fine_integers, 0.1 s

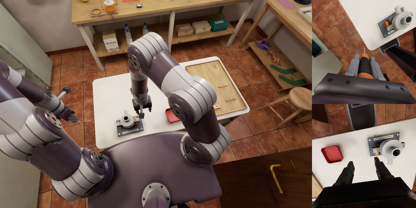R 354 -25 211, -1 -2 -100, -1 100 -2, 60. L 352 332 310, 2 -1 -100, -66 -75 -1, 30. Base. Head -13 63. Camera 4 -13 969, 44 -11 -89, -23 -97 0
35427,-2457,21132,186,-31352,248,5991,35171,33248,30960,-29401,11062,-277,2986,0,0,0,-2352,10978

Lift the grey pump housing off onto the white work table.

35185,2991,20738,188,-31341,110,5991,34918,33712,30991,-29353,11022,-3,0,-1,-1,2,-2354,10974
